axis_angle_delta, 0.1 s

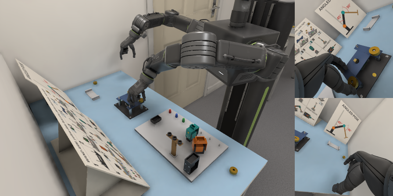R 472 -340 152, 0 0 -100, 100 0 0, 42, tips 13 2 105, 12 76 106, 5 37 62, -8 34 56, -18 33 50. L 503 -29 51, -1 0 -100, -99 -12 1, 45, tips 14 0 105, 20 -57 106, 5 -57 105, -8 -34 55, -17 -33 50. Base. Camera 634 656 557, -21 -79 -57, -96 29 -4

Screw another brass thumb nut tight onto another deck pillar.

right position: 0.1 0.0 -0.1; rotation: -0.47 0.88 0.01 0.1; gripper: 4.2; thumb: 0.0 0.0 0.0; index: 0.0 0.0 0.0; middle: 0.0 0.0 0.0; ring: 0.0 0.0 0.0; little: 0.0 0.0 0.0
left position: 0.3 -1.8 -0.1; rotation: 0.16 -0.87 0.46 0.4; gripper: 2.0; thumb: -0.5 -2.6 -0.2; index: 0.0 0.0 0.0; middle: 0.0 0.0 0.0; ring: 0.0 0.0 -0.1; little: 0.0 0.0 0.0
base: 0.0 0.0 0.0
